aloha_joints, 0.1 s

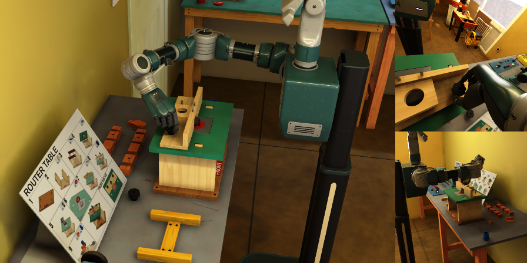R joints 93 9 -87 70 131 -94 -66, 455 103 240, -17 -17 -97, -71 71 0, 21, tips 16 23 124, 15 71 125, 7 45 62, -10 43 56, -22 42 51. Torso joints 686. Base. Camera 169 1534 1172, 11 -83 -55, -99 -16 3
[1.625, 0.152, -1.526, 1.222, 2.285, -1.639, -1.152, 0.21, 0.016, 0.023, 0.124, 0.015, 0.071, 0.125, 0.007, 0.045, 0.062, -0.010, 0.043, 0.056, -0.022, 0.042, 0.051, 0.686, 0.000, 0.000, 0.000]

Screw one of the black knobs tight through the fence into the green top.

[1.624, 0.157, -1.525, 1.228, 2.282, -1.635, -1.154, 0.22, 0.016, 0.022, 0.124, 0.015, 0.072, 0.125, 0.007, 0.045, 0.062, -0.011, 0.044, 0.055, -0.021, 0.041, 0.051, 0.686, 0.000, 0.000, 0.000]
